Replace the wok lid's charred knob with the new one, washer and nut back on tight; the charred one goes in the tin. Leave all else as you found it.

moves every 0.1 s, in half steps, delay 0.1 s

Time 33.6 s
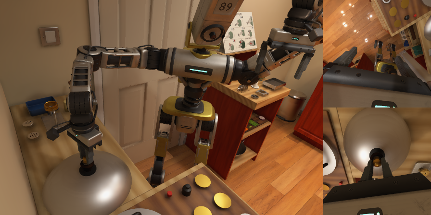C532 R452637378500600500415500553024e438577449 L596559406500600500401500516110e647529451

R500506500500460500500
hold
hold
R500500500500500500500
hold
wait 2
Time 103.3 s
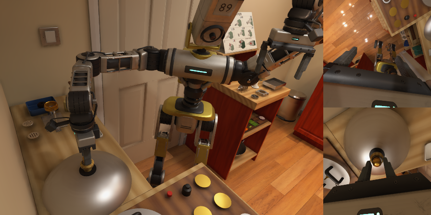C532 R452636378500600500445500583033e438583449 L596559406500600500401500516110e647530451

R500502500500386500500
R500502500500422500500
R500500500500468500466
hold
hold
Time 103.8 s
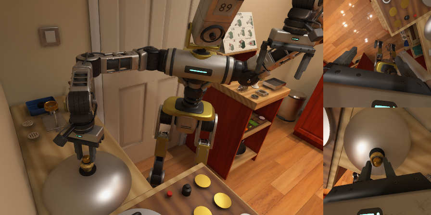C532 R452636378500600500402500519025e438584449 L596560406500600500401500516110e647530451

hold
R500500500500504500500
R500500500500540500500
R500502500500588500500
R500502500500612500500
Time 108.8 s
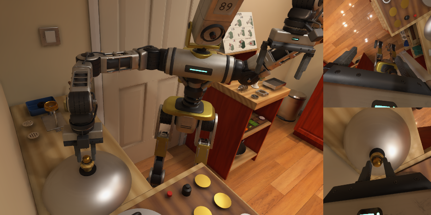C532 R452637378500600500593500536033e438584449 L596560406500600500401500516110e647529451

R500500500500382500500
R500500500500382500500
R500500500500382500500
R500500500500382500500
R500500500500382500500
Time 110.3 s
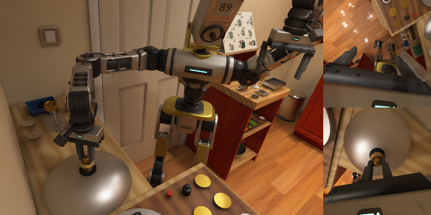C532 R452637378500600500402500518023e437585449 L596560406500600500401500516110e647530451

R500502500500540500500e500494500
R500502500500588500500
R500504500500612500500
R500504500500618500500
R500504500500618500500
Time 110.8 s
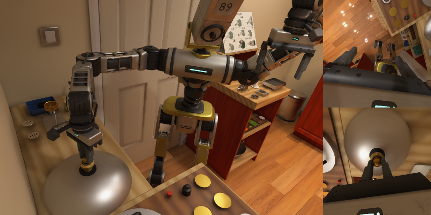C532 R452637378500600500425500567023e437584449 L596559406500600500401500516110e647529451

R500506500500618500500
R500506500500618500500e500494502
R500506500500618500500
R500506500500620500500
R500506500500620500500
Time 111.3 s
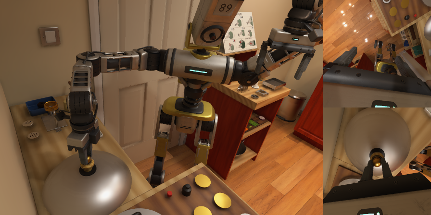C532 R452637378500600500527500596023e438583449 L596560406500600500401500516110e646530451

R500506500500618498500
R500506500500618498500
R500506500500618500500
R500506500500618500500
R500506500500618500500
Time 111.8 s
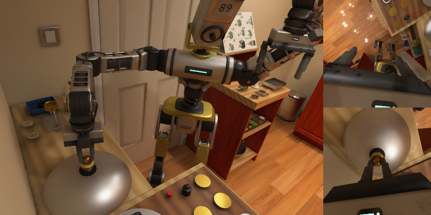C532 R452637378500600500598500518023e438583449 L596559406500600500401500516110e646530451

R500506500500618500500e500496500
R500506500500618498500
R500506500500618498500
R500506500500620500500
R500506500500620500500
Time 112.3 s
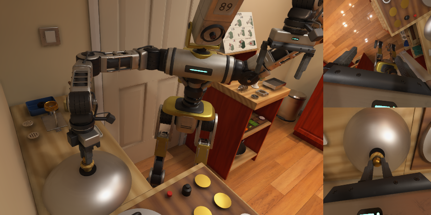C532 R452637378500600500559500420023e438583449 L596559406500600500401500516110e647529451

R500506500500618500500
R500506500500618498500e500494500
R500506500500618498500
R500506500500616500500
R500506500500578500500
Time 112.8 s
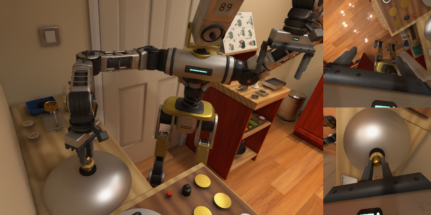C532 R452637378500600500453500411023e438582449 L596560406500600500401500516110e647530451

R500506500500530500500
hold
hold
R500500500500500500500
hold
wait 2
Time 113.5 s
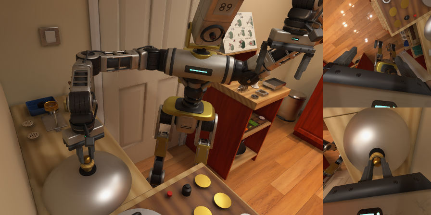C532 R452637378500600500425500433023e437582449 L596560406500600500401500516110e647530451

R500500500500500500510
hold
hold
hold
R500502500500488500500
R500502500502444500500
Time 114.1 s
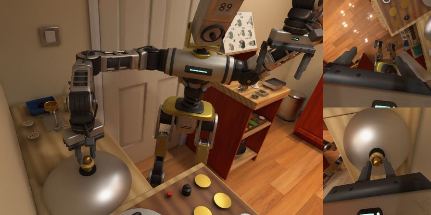C532 R452637378500600500425500433033e437582449 L596559406500600500401500516110e647530451

R500504500502402500500
R500502500500386500500
R500498500498382500500
R500498500500382500500
R500498500500382500500
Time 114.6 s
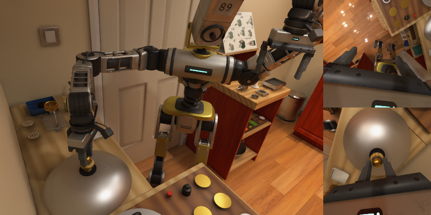C532 R452637378500600500499500400033e437583449 L596559406500600500401500516110e647530451

R500500500500382500500
R500500500500382500500
R500500500500382500500e500492502
R500500500500380500500
R500500500500380500500
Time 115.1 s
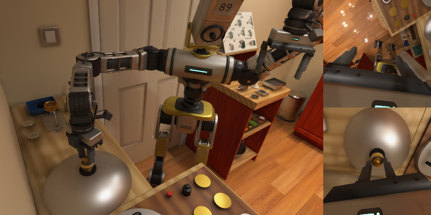C532 R452637378500600500589500455033e438583449 L596560406500600500401500516110e647530451

R500500500500382500500
R500500500500382500500
R500500500500382500500
R500500500500382500500
R500500500500382500500
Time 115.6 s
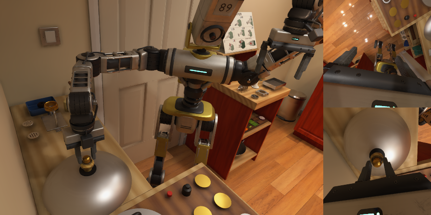C532 R452637378500600500579500561033e438584449 L596559406500600500401500516110e647530451

R500500500500382500500
R500500500500382500500
R500500500500382500500
R500500500500382500500e500494500
R500500500500382500500
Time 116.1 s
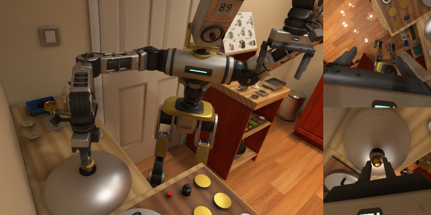C532 R452637378500600500480500598033e437584449 L596559406500600500401500516110e647530451

R500500500500382500500
R500502500502382500500
R500500500500392500500
R500498500500434500500
R500500500500478500467
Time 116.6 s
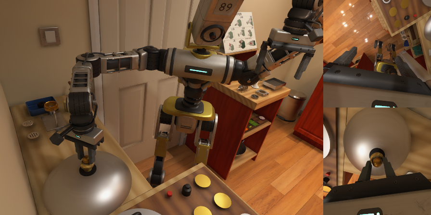C532 R452637378500600500404500528033e437584449 L596560406500600500401500516110e647530451

R500500500
hold
hold
R500500500500512500500
R500502500500556500500
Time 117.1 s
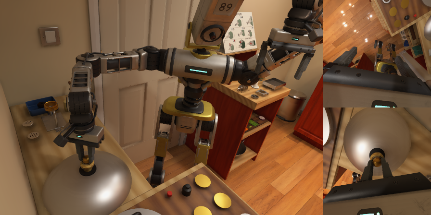C532 R452637378500600500402500520024e437584449 L596560406500600500401500516110e647530451

R500502500500598500500
R500502500500614500500
R500504500500618500500e500496500
R500504500500618500500
R498506500500618500500
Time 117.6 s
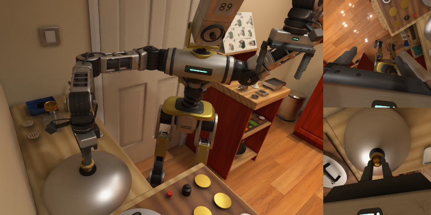C532 R452637378500600500458500591024e437584449 L596559406500600500401500516110e647529451

R498506500500618500500
R498506500500618500500
R498506500500620500500
R500506500500620500500e500494502
R500506500500618500500
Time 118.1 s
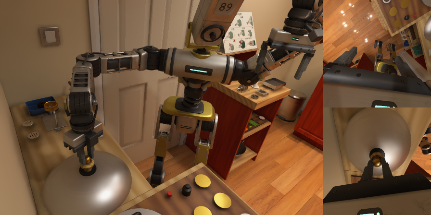C532 R452637378500600500563500578024e438584449 L596560406500600500401500516110e647529451

R500506502500618500500
R500506502500618500500
R500506502500618500500
R500506502500618500500
R500506502500618500500
